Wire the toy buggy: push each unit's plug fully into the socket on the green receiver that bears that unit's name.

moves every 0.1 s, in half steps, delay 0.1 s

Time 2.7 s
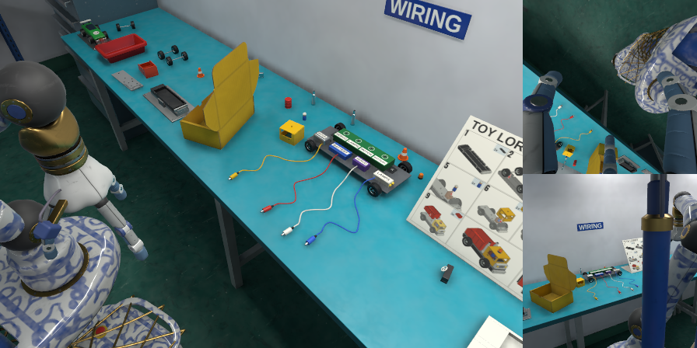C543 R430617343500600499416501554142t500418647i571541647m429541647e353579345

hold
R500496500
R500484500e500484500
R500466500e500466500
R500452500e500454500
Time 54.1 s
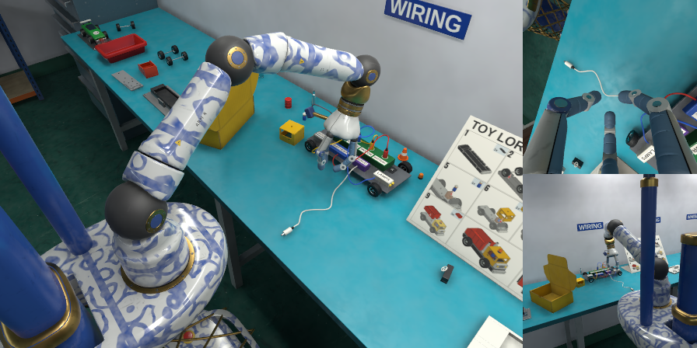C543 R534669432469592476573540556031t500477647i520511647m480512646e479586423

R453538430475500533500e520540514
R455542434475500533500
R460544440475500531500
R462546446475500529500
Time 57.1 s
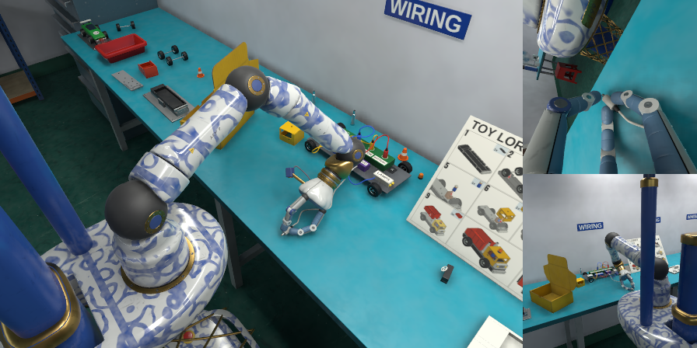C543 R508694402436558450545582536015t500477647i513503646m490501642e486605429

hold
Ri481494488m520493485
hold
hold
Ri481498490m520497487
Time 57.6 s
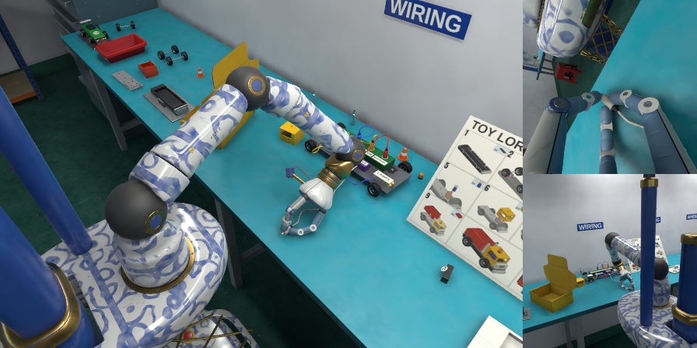C543 R508694402436558450545582536015t500477647i513500644m491498640e486605429

hold
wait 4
R502476502e492490503
R505450506502500500500
R511430511507502491500
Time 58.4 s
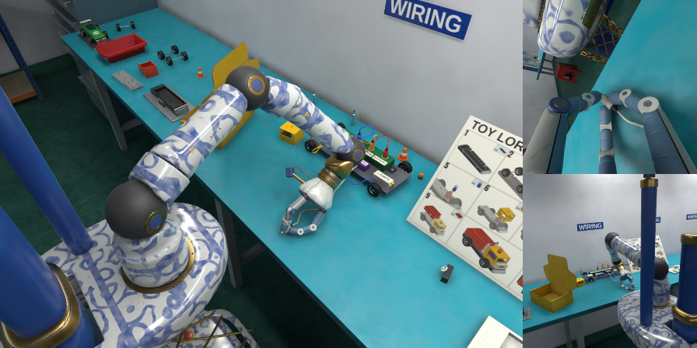C543 R508693402436558450545582535015t500477647i513499644m491498640e485605429

R520422518512502483500
R527418525518504476500
R532422533521504474500
R538426538523504471500
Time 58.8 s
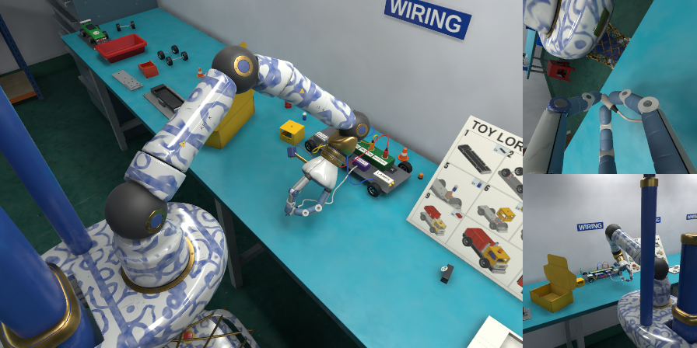C543 R512677406442568456555573541015t500477647i513499644m491498640e480591425

R541432546523504469500e467446477
R546438552523504469500e472456481
R548442557525504469500e478462480
R550448559525504471500e484470482
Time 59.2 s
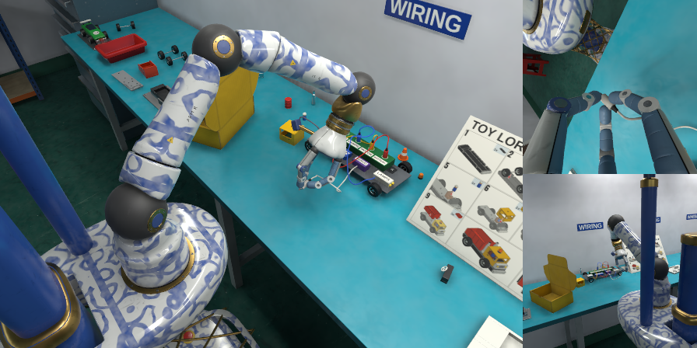C543 R521663416458586470570552550015t500477647i513499644m491498640e474578420

R551454563523504471500
R551462567523506469500
R551468569525506469500
R548474572525504469500
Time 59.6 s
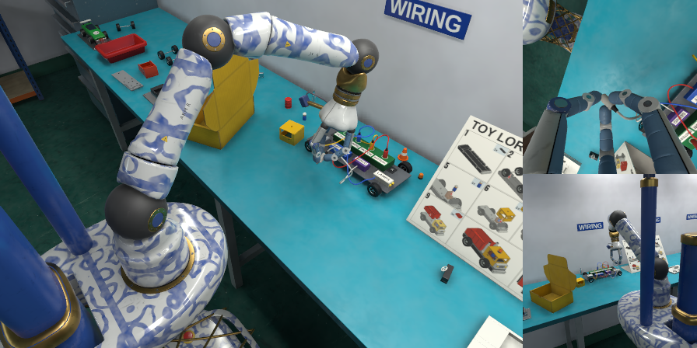C543 R534653431479597489581523554015t500477647i513499644m491498640e470573417

R548480575525504467500
R544488576525504467500
R542494576525504469500
R538502577525504469500e481498512
